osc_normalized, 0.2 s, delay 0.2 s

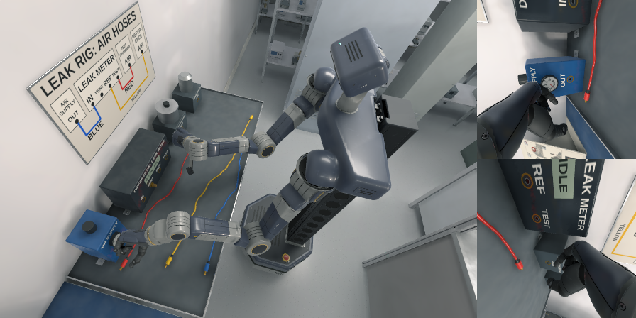R 588 -7 113, 0 -77 -64, 100 0 0, 14, tips 15 26 124, 15 67 126, 6 43 75, -10 40 66, -22 39 60. L 593 525 114, 26 72 -64, -94 34 0, 29, tips 15 -16 124, 15 -77 125, 6 -44 74, -10 -40 66, -22 -39 60. Base. Camera 264 626 943, 7 -58 -81, -97 -24 9

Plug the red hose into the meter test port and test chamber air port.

[0.000, -0.007, -0.105, -0.002, 0.003, -0.023, 0.70, 0.000, 0.000, 0.000, 0.000, 0.000, 0.000, 0.000, 0.000, 0.000, 0.000, 0.000, 0.000, 0.000, 0.000, 0.000, 0.047, -0.037, -0.189, -0.002, 0.003, -0.060, 0.39, 0.000, 0.000, 0.000, 0.000, 0.000, 0.000, 0.000, 0.000, 0.000, 0.000, 0.000, 0.000, 0.000, 0.000, 0.000, 0.000, 0.000, 0.000]
